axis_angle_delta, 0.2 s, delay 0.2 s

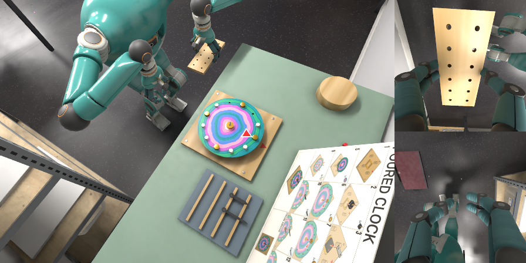R 404 -195 836, 2 1 -100, 0 -100 -1, 22, tips 0 -20 145, 12 19 146, -12 19 147. L 413 81 823, 1 1 -100, -99 -15 -1, 73, tips 0 46 145, 12 -45 146, -12 -44 146. Base. Camera 910 -452 1594, -34 27 -90, 76 64 -10

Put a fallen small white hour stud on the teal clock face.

right position: 0.1 0.0 4.1; rotation: -1.00 0.08 -0.02 0.1; gripper: 2.2; thumb: 0.0 0.0 0.0; index: 0.0 0.0 0.0; middle: 0.0 0.0 0.0
left position: 0.0 0.0 4.2; rotation: 0.92 0.25 0.30 0.1; gripper: 5.8; thumb: 0.0 -4.2 -1.2; index: 0.0 3.5 -0.7; middle: 0.0 3.5 -0.7
base: 0.0 0.0 0.0
